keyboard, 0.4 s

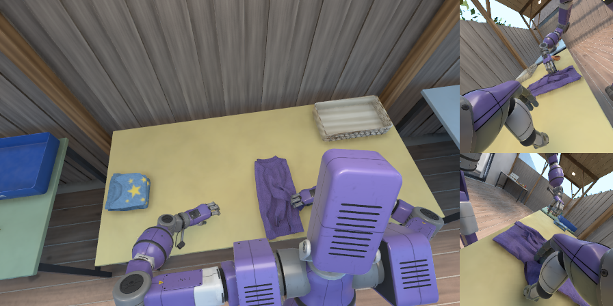R 271 1140 348, -22 97 -3, -96 -22 -15, 55, tips 16 11 124, 21 81 125, 4 81 125, -13 81 121. L -145 1060 275, 27 95 15, -81 31 -50, 57, tips 15 -11 124, 21 -83 125, 4 -83 125, -12 -83 121. Base. Camera 1943, -5 87 49, 100 6 0

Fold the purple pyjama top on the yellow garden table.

R> w3 x13 thumb 0 5 0 index 0 -6 0 middle 0 -7 0 ring 0 -6 0 L> x1
